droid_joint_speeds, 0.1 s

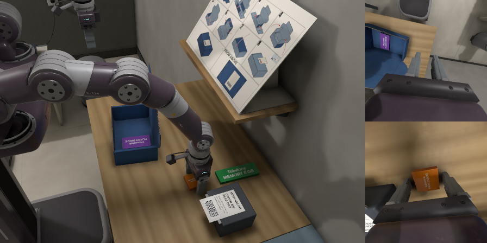R joints 13 72 12 60 0 36 -15, 550 -305 13, 1 0 -100, -3 100 0, 80. L joints 0 -19 39 114 0 46 0, 314 188 303, 0 0 -100, -1 100 0, 30. Torso joints 782. Base. Camera 271 -818 846, 28 66 -69, 94 -34 5

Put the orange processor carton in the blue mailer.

[-0.01, -0.02, 0.02, 0.03, -0.04, -0.06, 0.04, 0.51, 0.00, 0.00, 0.00, 0.00, 0.00, 0.00, 0.00, 0.68, 0.000, 0.000, 0.000, 0.00]
